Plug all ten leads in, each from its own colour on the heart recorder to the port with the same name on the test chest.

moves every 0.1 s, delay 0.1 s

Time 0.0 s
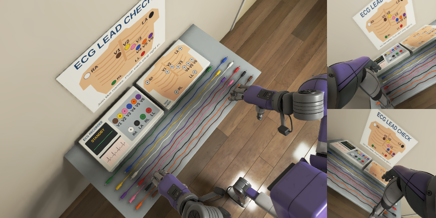C574 R569690308500600500423500564096t515488623i521606624m504606625r487607622e647680319 L504700244500600500577500436096t515512623i521394624m504394625r487393622e499679161

hold
R500498500 L500498500
R500493500e494500502 L500493500e497503505
R501486499e492497503 L501486499e496502508
R500482499e492492502 L500481500e497495508
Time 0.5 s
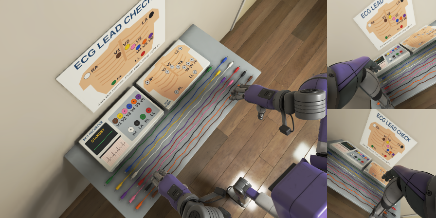C574 R569687308500600500423500564096t515488623i521606624m504606625r487607622e646680319 L504698244500600500577500436096t515512623i521394624m504394625r487393622e498680162

R500477500e491488501 L500477500e499491509
R500476500e492486500 L500476500500500501500e499490509
R500480500501500500500e495486500 L501480500e500489506
R500478500e496484500 L500479500e501486504
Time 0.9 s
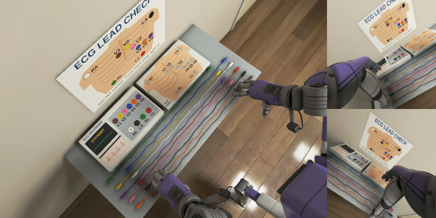C574 R569677308500600500423500564096t515488623i521606624m504606625r487607622e642675320 L504688244499600500577501436096t515512623i521394624m504394625r487393622e498677166

R501479500e497484499 L500479500e500486504
R500479500e497483499 L500478500e501485504
R500479500e497483499 L500479500e501485503
R500479499e498482499 L500480500e501485503
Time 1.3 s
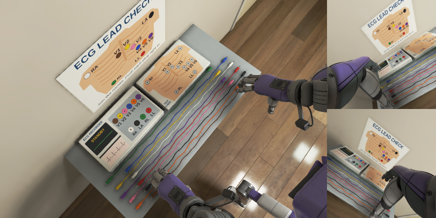C574 R569668308500600501423499564096t515488623i521606624m504606625r487607622e640668319 L504678244499600500577501436096t515512623i521394624m504394625r487393622e498670168

R500478500e499481498 L500478500e501483503
R500480500e499482498 L500480500e502485503
R500482500e499484499 L500482500e501487503
R500482500e500485499 L500482500e502486502
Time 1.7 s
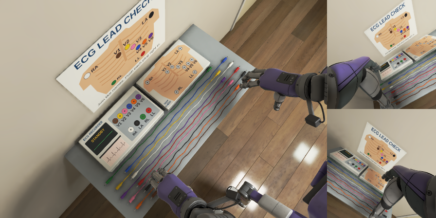C574 R569659308500600501423499564096t515488623i521606624m504606625r487607622e639659319 L504669244499600500577501436096t515512623i521394624m504394625r487393622e499663169

R500480500e500482498 L500481500e503485502
R499481500e501482497 L500481500e504486502
R499487501e504484498 L500486501e503489501
R499494501499500500500e502491499 L499494501e502497503
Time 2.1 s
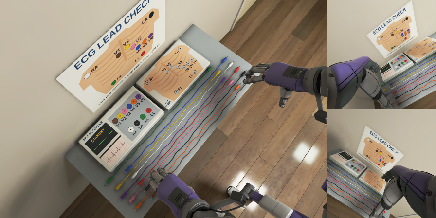C574 R569650308500600501423499564096t515488623i521606624m504606625r487607622e639652318 L504661243499600500577501436096t515512623i521394624m504394625r487393622e500657171

R499500501e499500500 L499501501500500499500e501503504
Le500504503
L500498500500500500500
hold
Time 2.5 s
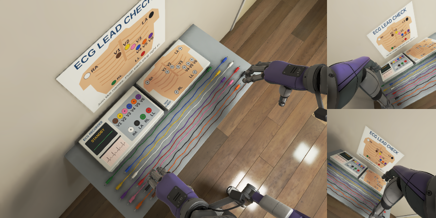C574 R569650308500600500423500564096t515488623i521606624m504606625r487607622e640650317 L504661244500600500577500436096t515512623i521394624m504394625r487393622e501657171

hold
B501499500
L500500500 B507494499
B517487498
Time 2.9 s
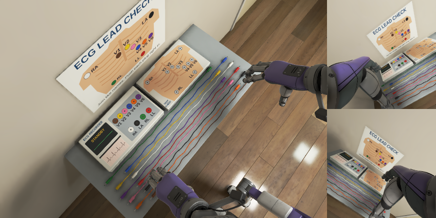C574 R569650308500600500423500564096t515488623i521606624m504606625r487607622e639650318 L504660244500600500577500436096t515512623i521394624m504394625r487393622e501657172

B527479497
B534473496
B538469495
B538470495
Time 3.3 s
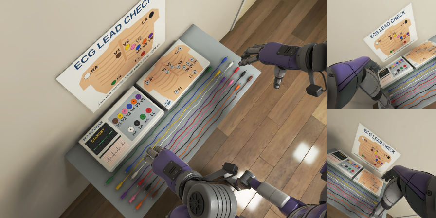C574 R566650324500600500424500565096t515488623i521606624m504606625r487607622e638650331 L501661261500600500576500435096t515512623i521394624m504394625r487393622e498657186

B534473495
B528478496
B519485498
B508494499
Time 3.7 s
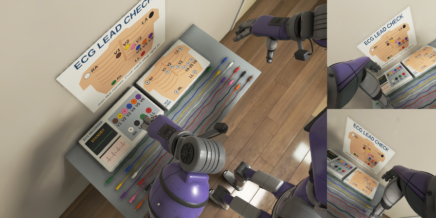C574 R565650344500600500425500566096t515488623i521606624m504606625r487607622e636650349 L498661281500600500575500434096t515512623i521394624m504394625r487393622e494657207

hold
hold
hold
hold
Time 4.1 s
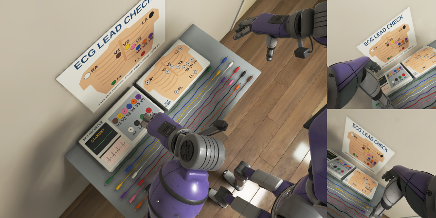C574 R565650343500600500425500566096t515488623i521606624m504606625r487607622e636650352 L498660281500600500575500434096t515512623i521394624m504394625r487393622e493657210

hold
hold
hold
hold
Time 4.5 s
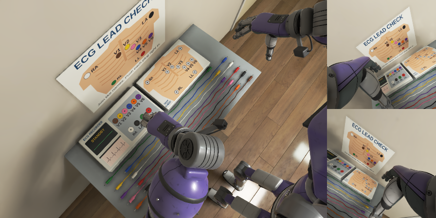C574 R565650344500600500425500566096t515488623i521606624m504606625r487607622e636650352 L498660282500600500575500434096t515512623i521394624m504394625r487393622e493657210

Li499500500m500513500r500505501
Li497500500m500539491r500528499
Li495500500m501556468r501560478
Li495500500m502546454r502558452
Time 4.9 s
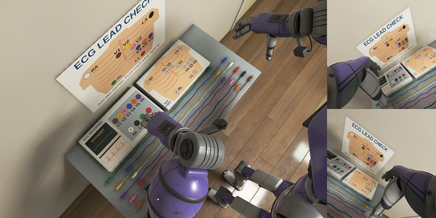C574 R565650344500600500425500566096t515488623i521606624m504606625r487607622e636650352 L498660282500600500575500434089t515512623i519394624m504422621r487412622e493657210

Lm502523460r504534448
Lr502508471
Lr500501491
Lm500500498r500500496
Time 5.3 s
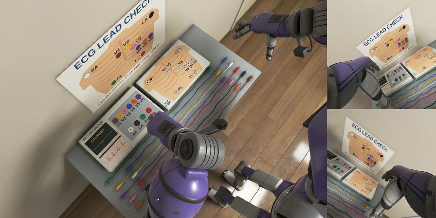C574 R565650344500600500425500566096t515488623i521606624m504606625r487607622e636650352 L498660282500600500575500434071t515512623i515395624m506457575r490460570e493657210

hold
hold
Ri499500500m500491500r500498500
Ri497500500m500470494r500475500
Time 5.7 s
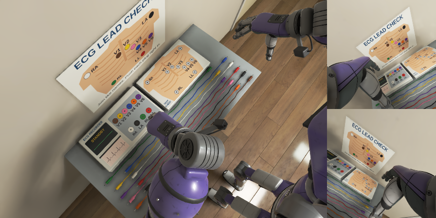C574 R565650344500600500425500566096t515488623i521606624m504606625r487607622e636650352 L498660282500600500575500434072t515512623i515395624m506457574r490460567e493657210

Ri495500500m501447474r501445484
Ri495500500m502449453r502441459
Rm502470457r503462446
Rr501489464
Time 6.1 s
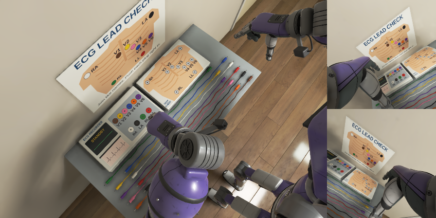C574 R565650344500600500425500566073t515488623i516605624m505547589r489545593e636650352 L498660282500600500575500434072t515512623i515395624m506457574r490460566e493657210

Rr501499484
Rm500500498r500500495
hold
hold
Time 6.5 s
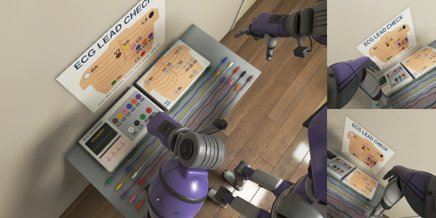C574 R565650344500600500425500566072t515488623i515605624m506543574r490540567e636650352 L498660282500600500575500434072t515512623i515395624m506457574r490460566e493657210

R500498500t500505502i500489502 L500498500t500495502i500511502
R500496500t500511502i500483502e502494499 L500496500t500489502i500517502e501492498
Rt500511501i500484501 L500496500t500489501i500516501
R500498500t500512500i500489500 Lt500488500i500511500
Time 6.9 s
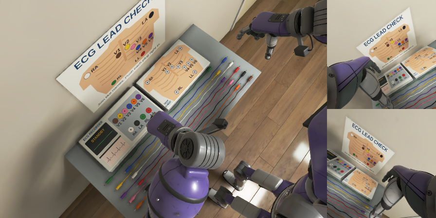C574 R565649344500600500425500566057t515495625i515592626m506544574r490540566e636649352 L498659282500600500575500434057t515505625i515408626m506457574r490460566e493656209

Rt500510500i500489500 Lt500490500i500511500
Rt500511500i500488500 Lt500489500i500512500
Rt500511500i500489500 Lt500489500i500511500
Rt500510500i500488500 Lt500490500i500512500
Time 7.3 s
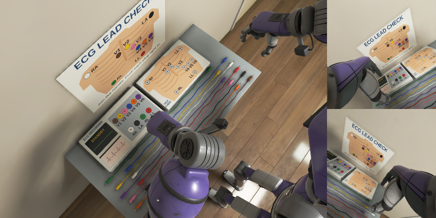C574 R564649344500600500425500566037t515509625i515577626m506544574r490540566e636648351 L498659282500600500575500434037t515491625i515423626m506457574r490460566e493655209

Rt500510500i500487500 Lt500490500i500513500
R497501499499500502500t500509500i500489500 Lt499491500i500511500
R493501498498500504500t500510500 Lt500490500
R490501498496500505500t500511500 Lt500489500
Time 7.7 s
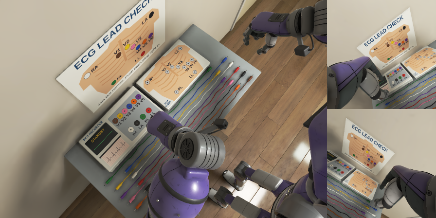C574 R563649344498600499425499566018t515521625i515564626m506543574r490540566e636649352 L498659282500600500575500434018t515479625i515436626m506457574r490460566e493655209

R487501497495499507500t500503499i501495499e503502501 Lt501497499i501505499
R484502495494499509500t501514496i503485495m500500498r500500498e503503500 Lt501486496i502515495m500500498r500499498
R482501494492500510500t500504500i500501500m500500501r500500501e502505501 Lt500496500i500499500m500500501r500499500
R479499493490500512500t500509498i500495498m500500499r500500499e502506501 Lt500491498i501505498m500500499r500500499
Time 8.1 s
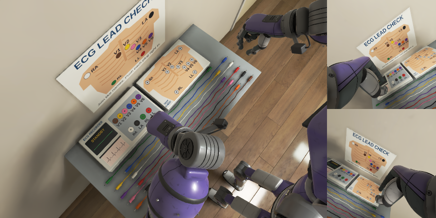C574 R557649341487599491425496566001t516532623i517553623m506544573r490540565e636650352 L498659282500600500575500434001t516468623i517447623m506457573r490460565e493655209

R477500492489500514500t499496501i498509502m500500501r500500501e504507501 Lt499504501i498491502m500500501r500500501
R475497491487500516500t500498501e503508501 Lt499502501i499495501
R475496490485499516500e501509501
R475493490483499517500e503509501
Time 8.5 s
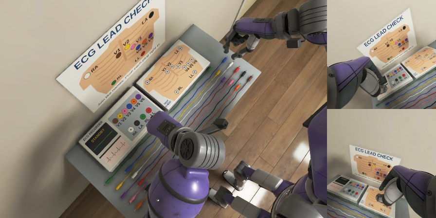C574 R546648337467590473426492567005t515532624i516560625m506544574r490540566e637653352 L498659282500600500575500434005t515468624i516440625m506457574r490460566e493655209

R475490490481500519500e505510501
R476488489479500520500e506512501
R478487488477500519500e505512501
R478488486471499518500e504514501
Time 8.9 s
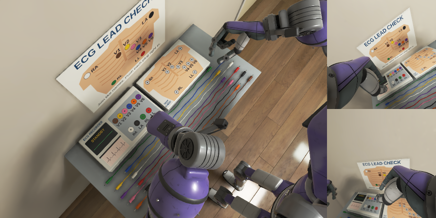C574 R534643331445566449427492568006t515532624i516561625m506544574r490540566e638657353 L498659282500600500575500434005t515468624i516439625m506457574r490459566e493655209

R479492484464497516500e502517501
R482492486458496514500e500516500
R485492492455497513500e501518500
R487492500451498512500e502519500
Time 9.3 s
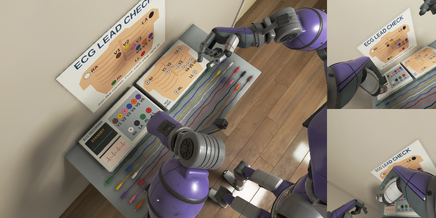C574 R525636324438515423424514564006t515532624i516561625m506544574r490540566e639663353 L498659282500600500575500434005t515468624i516439625m506457574r490459566e493655209

R490494510449499511500e501520499
R491498521444500510500e500521498
R490512529437500507500e498525497
R487534538427500503500e497529496
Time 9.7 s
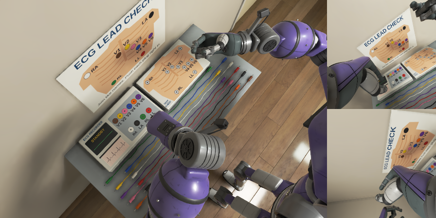C574 R521632331441446440419545538006t515532624i516561625m506544574r490540566e639671353 L498659282500600500575500434005t515468624i516439625m506457574r490459566e493655209

R487556545421501500500e497530495
R490578551421506498500e498530493
R497600549421511498500e499531492
R507615541424517497500e500530490
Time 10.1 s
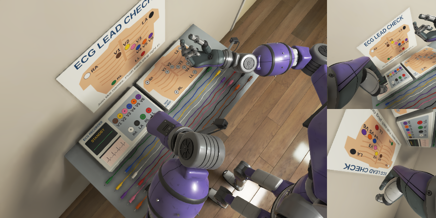C574 R516659355441425530419554477006t515532624i516562625m506544574r490540566e638685350 L498659282500600500575500434005t515468624i516439625m506457574r490459566e493655209

R518622530428521497500e501527490
R522598518438521502500e499517493
R520563512449520508500e496506498
R514532509459519513500e493497501
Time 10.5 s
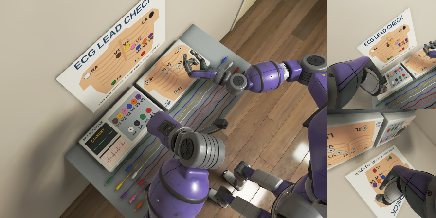C574 R524707369461492592409518462006t516532624i516562625m506544574r490540566e638696346 L498659282500600500575500434005t515468624i516439625m506457574r490459566e493655209

R511518507464519516500e492493503
R510512506468519516500e492492504
R514511507468521516500e494491504 L500501500
R521509510469523514500e499487505
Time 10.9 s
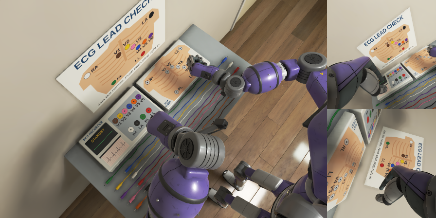C574 R531718372485537591402482491006t516532624i516562625m506544574r490540566e635694347 L498659282500600500575500434005t515468624i516439625m506457574r490459566e493655209

R527507512473522508500e504485505
R530505510477520502500e508486505
R530503507479517500500e509487504
R528503502482515499500e509488503
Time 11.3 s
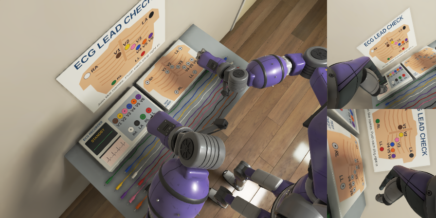C574 R543722376506569572408476531006t516532624i516562625m506544574r490540566e636688349 L498659282500600500575500434005t515468624i516439625m506457574r490459566e493655209

R525501499484514499500e507489503
R523501497485513499500e507490502
R521501496487511498500e506492502
R518499496488510498500e504493501
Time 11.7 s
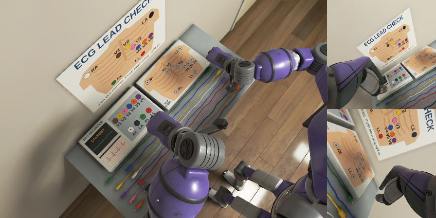C574 R555723375519584551416487553006t516532624i516562625m506544574r490540566e640684350 L498659282500600500575500434005t515468624i516439625m506457574r490459566e493655209

R515500495490508498500e505494501
R513498495492506499500e506493501
R510500496494505499500
R507499497496504499500
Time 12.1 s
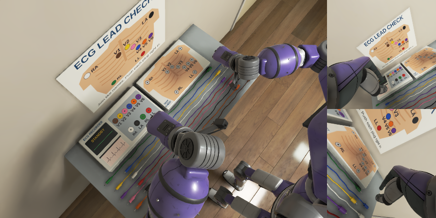C574 R562723372526590536422497563006t516532624i516562625m506544574r490540566e643680351 L498659282500600500575500434005t515468624i516439625m506457574r490459566e493655209

R504499498497502499500
R502500499
hold
hold
L497506498499500501500e500497493
